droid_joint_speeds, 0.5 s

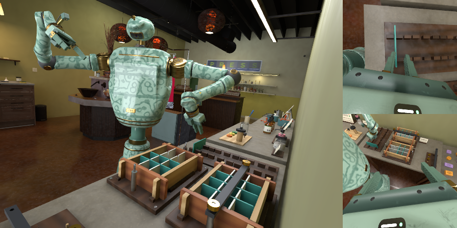R joints 73 58 -37 114 -90 96 -68, 396 -169 1329, 8 78 -62, 98 4 19, 110. L joints 55 87 -95 140 105 -118 61, 131 409 981, -41 33 -85, 62 79 1, 24. Torso joints 443. Base. Camera 1113 422 1245, -97 -18 -18, -20 98 10

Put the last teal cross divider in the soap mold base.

[0.00, 0.00, 0.00, 0.00, 0.00, 0.00, 0.00, 0.00, -0.19, 0.17, -0.15, -0.13, -0.34, 0.58, -0.13, 0.78, 0.000, 0.000, 0.000, 0.000]
